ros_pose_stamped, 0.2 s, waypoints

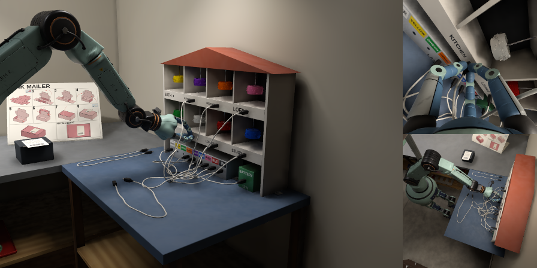R 711 84 131, 92 2 -40, 22 -86 46, 5, tips 0 -15 147, 3 2 147, -12 7 147. Base. Camera -17 -975 454, 58 78 -24, 80 -59 1
pose: {position: {x: 0.7113, y: 0.0840, z: 0.1307}, orientation: {x: 0.806, y: 0.226, z: 0.530, w: 0.136}}
gripper: {position: 0.0055}
thumb: {thumb_x: 0.0000, thumb_y: -0.0146, thumb_z: 0.1468}
index: {index_x: 0.0034, index_y: 0.0020, index_z: 0.1474}
middle: {middle_x: -0.0117, middle_y: 0.0072, middle_z: 0.1475}
base: {forward: 0.0000, left: 0.0000, turn_left: 0.000}

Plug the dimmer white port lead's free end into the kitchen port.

pose: {position: {x: 0.7175, y: 0.0851, z: 0.1287}, orientation: {x: 0.806, y: 0.226, z: 0.530, w: 0.136}}
gripper: {position: 0.0000}
thumb: {thumb_x: 0.0000, thumb_y: -0.0066, thumb_z: 0.1438}
index: {index_x: -0.0036, index_y: -0.0020, index_z: 0.1424}
middle: {middle_x: -0.0008, middle_y: 0.0002, middle_z: 0.1425}
base: {forward: 0.0004, left: 0.0000, turn_left: 0.000}
